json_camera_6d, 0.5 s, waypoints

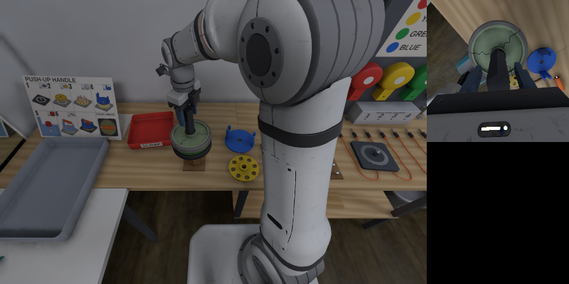R -88 -89 651, 0 63 78, 50 -67 54, 60. Base. Camera 742, 0 -63 -78
{"arm": {"position": [-0.088, -0.089, 0.651], "rotation": [-0.863, -0.391, 0.320, 0.505, -0.673, 0.541], "gripper": 0.060}, "base": [0.000, 0.000, 0.000]}

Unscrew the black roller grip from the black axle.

{"arm": {"position": [-0.088, -0.089, 0.652], "rotation": [-0.863, -0.393, 0.316, 0.505, -0.671, 0.543], "gripper": 0.020}, "base": [0.000, 0.000, 0.000]}
